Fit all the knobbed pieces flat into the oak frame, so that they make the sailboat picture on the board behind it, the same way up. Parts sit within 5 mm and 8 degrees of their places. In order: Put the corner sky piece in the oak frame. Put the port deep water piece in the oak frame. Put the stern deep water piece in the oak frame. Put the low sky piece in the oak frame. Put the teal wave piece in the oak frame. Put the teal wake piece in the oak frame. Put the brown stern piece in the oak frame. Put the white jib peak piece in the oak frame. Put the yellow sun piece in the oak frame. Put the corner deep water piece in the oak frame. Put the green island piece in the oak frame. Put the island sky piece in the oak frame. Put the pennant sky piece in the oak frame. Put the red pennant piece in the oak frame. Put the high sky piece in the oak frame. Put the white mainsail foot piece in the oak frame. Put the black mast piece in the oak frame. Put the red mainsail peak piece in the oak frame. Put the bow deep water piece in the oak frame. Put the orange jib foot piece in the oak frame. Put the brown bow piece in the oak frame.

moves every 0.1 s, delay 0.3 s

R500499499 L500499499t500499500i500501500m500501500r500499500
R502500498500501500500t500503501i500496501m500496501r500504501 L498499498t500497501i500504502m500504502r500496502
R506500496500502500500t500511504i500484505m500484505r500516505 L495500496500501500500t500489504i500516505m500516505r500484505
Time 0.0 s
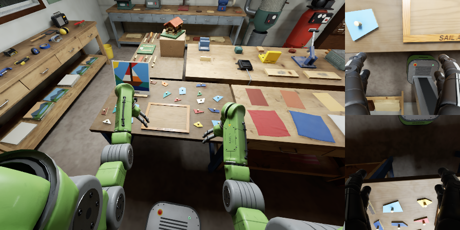C551 R563667338500600500401500516126t518426647i518574647m482574647r482426647e553620263 L441667371500600500599500485126t518574647i518426647m482426647r482574647e448619295 E509551

R519501490500505500500t500504500i500496500m500496500r500504500 L484500489500503500500t500496500i500504500m500504500r500496500
R534501484500509500500t500501498i500499498m500499498r500501498 L471501482500506500500i500500498m500500498r500500498
R548501477500514500500t500498497 L458501474500508500500t500501498i500496497m500496497r500504497
R557501473500517500500t500502499i500499498m500499498r500501498 L450502470500509500500t500498499i500501498m500501498r500499498
R562502471500518500500t500505500i500496500m500496500r500504500 L446503468500510500500t500496499i500503499m500503499r500497499
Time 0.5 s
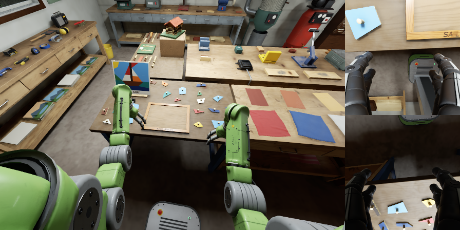C551 R570667334500600500403500523117t518432648i518566648m482566648r482434648e555620260 L434667367500600500598500480118t518568648i518434648m482434648r482566648e445620292 E509551

R564503471500518499500t500505501i500494501m500494501r500506501 L445503468500510501500t500495500i500504500m500504500r500496500
R564503471500518499500t500512502i500484503m500484503r500516503e509500498 L445502468500510501500t500496500i500505500m500505500r500495500e484510487
R564503471499518499500t500503500i500496500m500496500r500504500 L445503468499510501500i500505500m500505500r500495500
R564503470499519499500t500500499i500499499m500499499r500501499 L445503468499510500500t500498500i500505500m500505500r500495500
R564501470500519499500t500499499i500502498m500502498r500498498 L445502469500510501500t500497500i500504500m500504500r500496500
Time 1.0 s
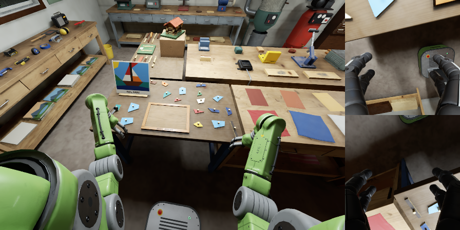C551 R602668321499600501415499552104t518439648i518559648m482559648r482441648e563621256 L407668352500600501593500463109t518562647i518437647m482437647r482563647e437625283 E509551

R564502469500518499500t500502499i500498499m500498499r500502499 L449502470500510501500i500505500m500505500r500495500
R564502469500518499500t500505500i500497500m500497500r500503500 L455502473500509501500t500497500i500505500m500505500r500495500
R559502471499517499500t500506500i500496500m500496500r500504500 L467501480500506501500t500497500i500505500m500505500r500495500
R553502475499516499500t500505500i500496500m500496500r500504500 L481501488499503501500t500496500i500504500m500504500r500496500
R539501482500512499500i500496500m500496500r500504500 L492500495i500505500m500505500r500495500
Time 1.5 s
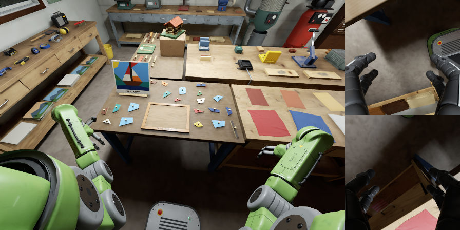C551 R635669305499600501436499577096t518443647i518555647m482555647r482445647e577620257 L379670336501600501585500447097t518558647i518445647m482445647r482555647e427626279 E509551

R523500489500507499500t500502500i500496500m500496500r500504500 Lt500496500
R510500495t500502500 Lt500496500
Rt500503500 L499499499t500496500
R500499499t500503500i500493500m500493500r500507500 Lt500500499i500502500m500502500r500498500
R500498499500500499500t500511500i500482499m500482499r500518499 Lt500495500i500510500m500510500r500490500
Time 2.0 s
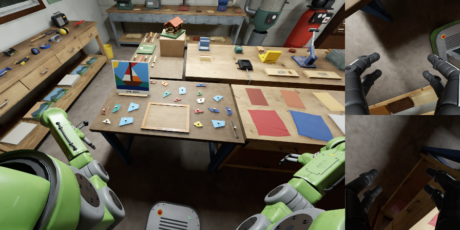C551 R652670297499600500451499587085t518449647i518550647m482550647r482450647e587618258 L374670333500600500583500445086t518552647i518451647m482451646r482549646e425626279 E509551

R500499499t500501500i500498500m500498500r500502500 Lt500498500i500501500m500501500r500499500
Ri500506500m500506500r500494500 Li500498500m500498500r500502500
Ri500510500m500510500r500490500 Li500495500
L501499499
hold
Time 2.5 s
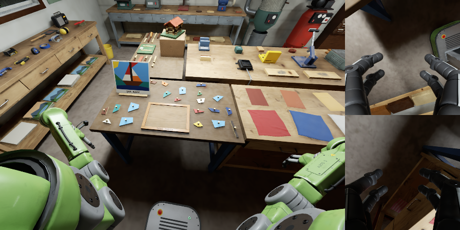C551 R652670297500600500451500587074t518453647i518543647m482543647r482457647e587618258 L374670333500600500583500445078t518548647i518454647m482454647r482546647e425626279 E509551

Lm500499500r500501500
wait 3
B504499502
B512498506
B520497510
L500501502500501500500 B527496513
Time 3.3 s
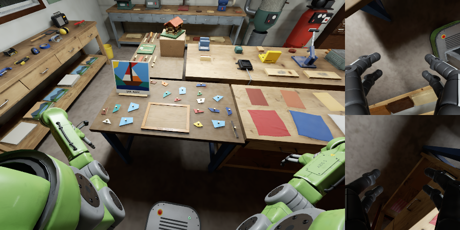C551 R652670297500600500451500587080t518452647i518548647m482548647r482452647e587618258 L374670333500600500583500445081t518549647i518451647m482452647r482548647e425626279 E509551

B534495516
B542494520
B547494523
B551493525
L500500500 B555493527
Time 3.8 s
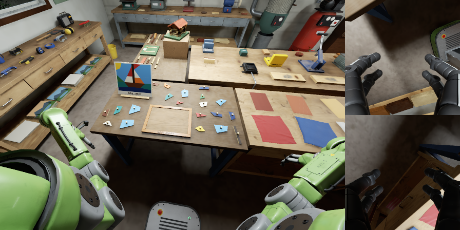C551 R652670298500600500451500587080t518452647i518548647m482548647r482452647e588618262 L374670334500600500583500444081t518549647i518451647m482452647r482548647e425626281 E509551

B558493528
B560493529
B560492529
B559492529
B558492528
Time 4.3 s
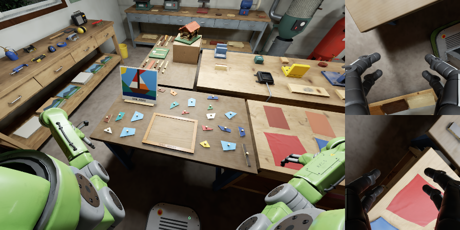C551 R652670298500600500451500587080t518452647i518548647m482548647r482452647e587618262 L374670334500600500583500444081t518549647i518451647m482452647r482548647e425626282 E509551

B555493526
B551493525
B546494523
B541494520
B534495517
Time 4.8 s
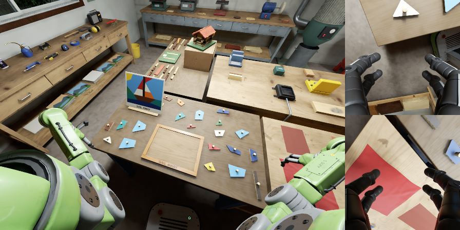C551 R652670297500600500451500587080t518452647i518548647m482548647r482452647e587618260 L374670333500600500583500444081t518549647i518451647m482452647r482548647e425626280 E509551

B527496513
B520497510
B512498506
hold
hold
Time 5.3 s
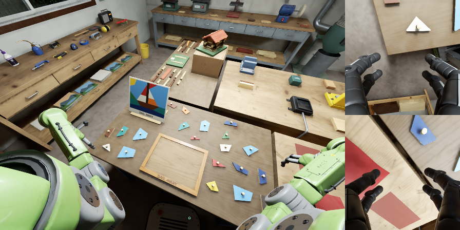C551 R652670296500600500451500587080t518452647i518548647m482548647r482452647e587618257 L374670332500600500583500444081t518549647i518451647m482452647r482548647e425626278 E509551

hold
hold
hold
hold
hold
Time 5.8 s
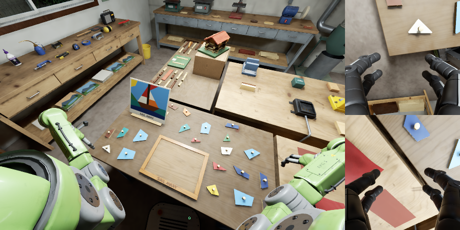C551 R652670297500600500451500587080t518452647i518548647m482548647r482452647e587618258 L374670333500600500583500444081t518549647i518451647m482452647r482548647e425626279 E509551

hold
hold
hold
E492510
E478529
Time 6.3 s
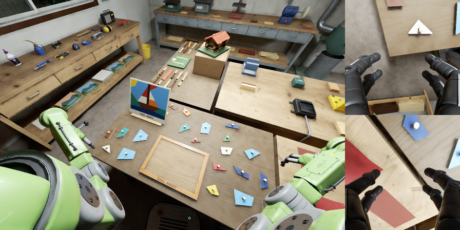C551 R652670297500600500451500587080t518452647i518548647m482548647r482452647e587618257 L374670333500600500583500444081t518549647i518451647m482452647r482548647e425626278 E509551

E465545
E465545
hold
hold
hold
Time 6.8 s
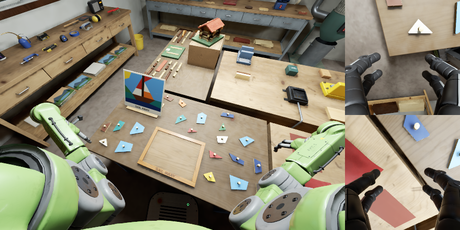C558 R646668313500600500443500582080t518452647i518548647m482548647r482452647e584616267 L365668323500600500588500452081t518549647i518451647m482452647r482548647e421624274 E504558

hold
hold
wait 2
Rt500502500i500498500m500498500r500502500 L503500502t500499500i500502500m500502500r500498500
Rt500508500i500490500m500490500r500510500 L509499506t500493500i500509500m500509500r500491500
Rt500505500i500495500m500495500r500505500 L522499516t500498500i500502500m500502500r500498500
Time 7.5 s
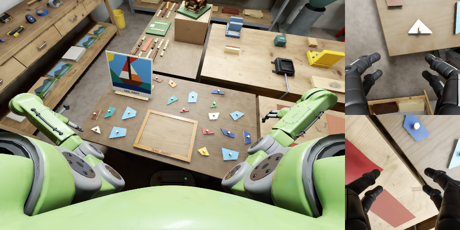C562 R640667323500600500438500579080t518452647i518548647m482548647r482452647e582614274 L360667316500600500590500457081t518549647i518451647m482452647r482548647e419623270 E500562

Rt500506500i500491500m500491500r500509500 L535500526t500497500i500505500m500505500r500495500
Rt500501500i500498500m500498500r500502500 L546499536t500497500i500503500m500503500r500497500
Rt500504500i500493500m500493500r500507500 L553499541t500497500i500505500m500505500r500495500
Rt500513498i500482497m500482497r500518497 L556499543t500495500i500505500m500505500r500495500
Rt500504500i500496500m500496500r500504500 L555500543t500495500i500505500m500505500r500495500
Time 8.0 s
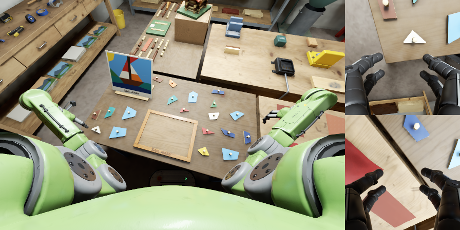C562 R641667323500600500438500579065t518459647i518540647m482540647r482460647e582615274 L371667325500600500590500457071t518544647i518457647m482457647r482543647e425623273 E500562

Rt500502500i500498500m500498500r500502500 L554500544t500495500i500505500m500505500r500495500e514496520
R499499499t500501501i500503501m500503501r500497501 L553499546501498499500t500495500i500505500m500505500r500495500e513495524
L553499547501496499500t500495500i500505500m500505500r500495500e513492528
Ri500498500m500498500r500502500e500499501 L552498548501494499500t500495500i500505500m500505500r500495500e513489532
Rt500502500i500497500m500497500r500503500 L554499546501494499500t500495500i500505500m500505500r500495500
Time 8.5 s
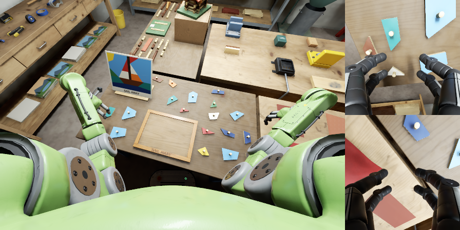C562 R640666323500600500438500579049t518466646i518531646m482531646r482469646e582614274 L399666348499600499591500458057t518537647i518464647m482464647r482536647e433620282 E500562

Rt500508498i500488498m500488498r500512498 L556497542t500494499i500509498m500509498r500491498
Rt500505500i500497500m500497500r500504500 L557489533501504500500t500486497i500520495m500520495r500480495
Rt500505499i500494499m500494499r500506499 L558479525501511500500t500496500i500503500m500503500r500497500
Rt500511497i500485496m500485496r500515496 L559472520501514499500i500499501m500499501r500501501
Rt500503501i500497501m500497501r500503501 L559470518501515499500t500496500i500504500m500504500r500496500
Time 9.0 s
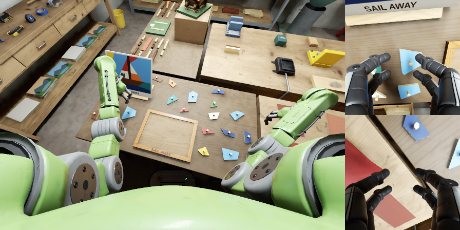C562 R640666322500600500438500579036t518473646i518525645m482525645r482475645e582614273 L428665371500600499593500464038t518528646i518474646m482474646r482526646e442612297 E500562

Rt500501502i500501502m500501502r500499502 L558468519501515499500t500499500i500500501m500500501r500500501
Rt500500501i500499501m500499501r500501501 L557466519500514499500t500496500i500502501m500502501r500498501
Rt500511497i500484495m500484495r500516495 L554462518500515499500t500497501i500501501m500501501r500499501
Rt500504500i500498500m500498500r500502500 L551459518500515499500i500503501m500503501r500497501
Rt500503499i500497499m500497499r500503499 L544462520501510499500t500499500i500503500m500503500r500497500
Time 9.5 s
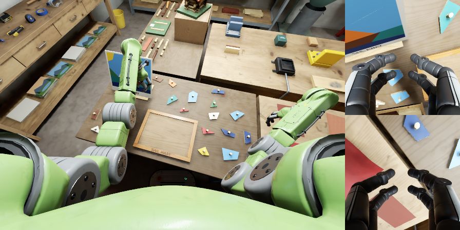C562 R640666322500600500438500579025t518479647i518520646m482520646r482481646e581614273 L459651383499600500581500442025t518521646i518480646m482480646r482520646e455599308 E500562

Rt500497502i500507503m500507503r500493503 L536469521t500492497i500513496m500513496r500487496
L523481516t500497499i500505498m500505498r500495498
L511490509t500492497i500510496m500510496r500490496
L502497503501499500500t500503501i500494502m500494502r500506502
Lt500504502m500493503r500507503
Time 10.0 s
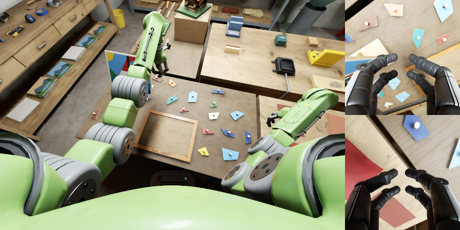C562 R640666322500600500438500579015t518484646i518514645m482514645r482486645e581614273 L483633394500600500570500429010t518514645i518488645m482488645r482512645e466580319 E500562

hold
hold
hold
hold
L498500498
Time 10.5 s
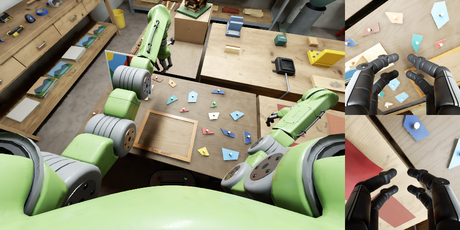C562 R640666322500600500438500579018t518483647i518517646m482517646r482483646e581614273 L485632395500600500571500429016t518517646i518484646m482484647r482516647e467579320 E500562

R498498498 L497500497
hold
hold
hold
L499499499
L498501498500501500500
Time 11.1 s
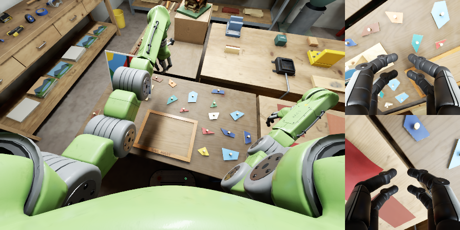C562 R640666322500600500438500579018t518483647i518517646m482517646r482483646e581614273 L484632395500600500571500429017t518517647i518484646m482483647r482517647e467579320 E500562

L497504496500503500500
L494514490500508499500
L490527482500514499500
L486539471500521500500
L484541462500527500500
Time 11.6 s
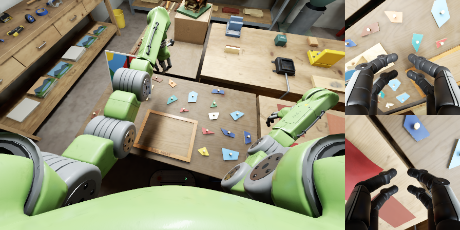C562 R640666322500600500438500579018t518483647i518517646m482517646r482483646e581614273 L483634394500600501567500426017t518517647i518484646m482483647r482517647e466582319 E500562

L476540458499528500500
L464538462499525500500
L455536465499518500500
L454534463499509500500
L452529462499507500500
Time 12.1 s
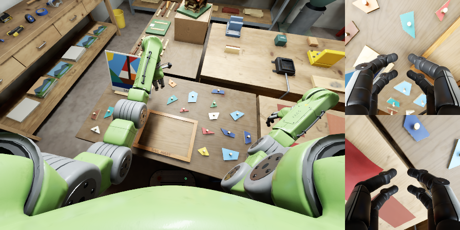C562 R640666322500600500438500579018t518483647i518517646m482517646r482483646e581614273 L473655377500600501529501404017t518517647i518484646m482483647r482517647e459607301 E500562

L449524464499512501500
L444520468499519501500
L441517472500524500500
L442513472500524500500
L444509466499521501500
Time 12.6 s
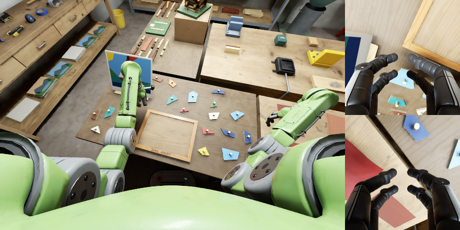C562 R640666322500600500438500579018t518483647i518517646m482517646r482483646e581614273 L447669359500600500506500400017t518517647i518484646m482483647r482517647e448621283 E500562

L449506458499518501500
L455503452500515501500
L463502450500515501500
L471501453499517501500
L480501465499515501500
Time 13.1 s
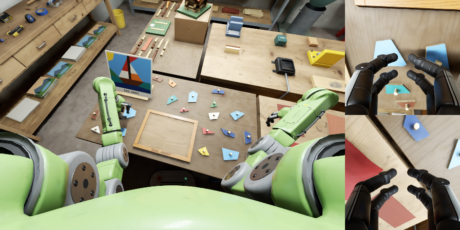C562 R640666322500600500438500579018t518483647i518517646m482517646r482483646e582614273 L420674340501600501470501405017t518517647i518484646m482483647r482517647e442628267 E500562

L488501480499510501500
L494501491499505500500
hold
L499500499
hold
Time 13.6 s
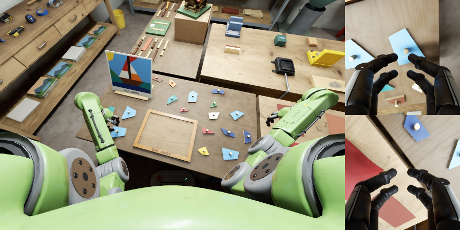C562 R640666323500600500438500579018t518483647i518517646m482517646r482483646e581614274 L410674325500600500450501413017t518517647i518484646m482483647r482517647e443630258 E500562

hold
L497510497
L494521495
L495526496
L497524498t500497500i500502500m500502500r500498500
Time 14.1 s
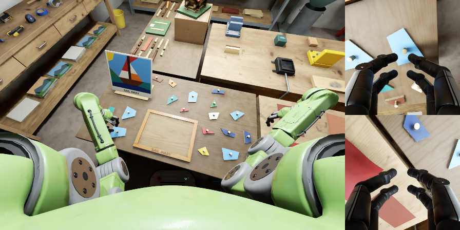C562 R640666322500600500438500579018t518483647i518517646m482517646r482483646e581614274 L410676324501600500450500413017t518517647i518484646m482483647r482517647e443631258 E500562

L499518499t500497499i500503499m500504498r500496498
L499511499t500495498i500507498m500508497r500492497
Lt500499500i500500501m500501500r500499500
Lt500497499i500504499m500504499r500496499
Lt500497499i500505498m500504499r500496499
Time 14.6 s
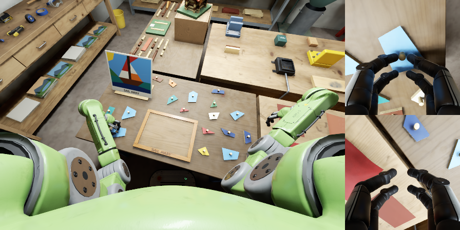C562 R640666322500600500438500579018t518483647i518517646m482517646r482483646e582614273 L409686324501600500450500413011t518514646i518486645m482487645r482513645e444634256 E500562

L500500499t500496499i500506498
hold
Lt500496499m500502500r500498500
hold
Lt500496499
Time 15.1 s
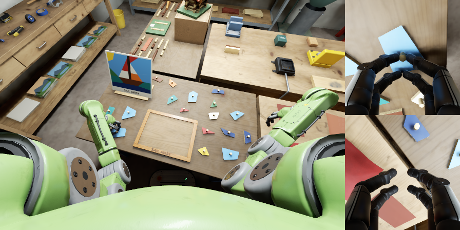C562 R640666322500600500438500579018t518483647i518517646m482517646r482483646e582614274 L409687324500600500450500413009t518513646i518487646m482492644r482508644e444634256 E500562

Li500506498m500502499r500498499
hold
L499496499
L499491499
L501482500500501500500
L506473501500503500500
L517472505500507500500
L533481511500514500500
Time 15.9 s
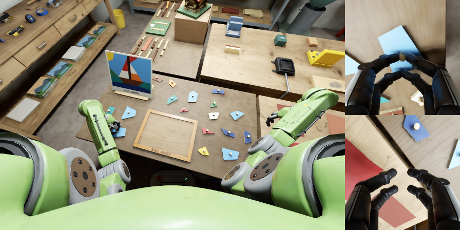C562 R640666322500600500438500579018t518483647i518517646m482517646r482483646e582614274 L409684323500600500450500413009t518512646i518487646m482493644r482507644e444633256 E500562

L549491515499520500500
L562497516499523499500t500495498
L567500513500524499500
L570500510500525499500
Re500499500 L571500506500526499500e509503505
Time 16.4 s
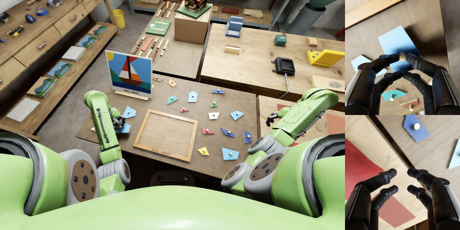C562 R640666323500600500438500579018t518483647i518517646m482517646r482483646e582614274 L425675329499600499432499427009t518512646i518487646m482493644r482507644e447630257 E500562

L572500502500527499500
L572500499500529498500
L572500498500531498500
L572500499500531498500
L572500500500531499500
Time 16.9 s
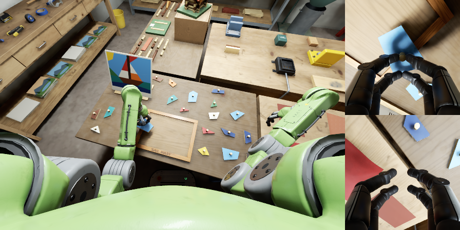C562 R640665322500600500438500579018t518483647i518517646m482517646r482483646e581613273 L462674333499600500406498465009t518512646i518487646m482493644r482507644e452630259 E500562

L573499500500532499500
L572499499499532498500
L568500499499530498500
L560502498500527499500
L545503498501520499500
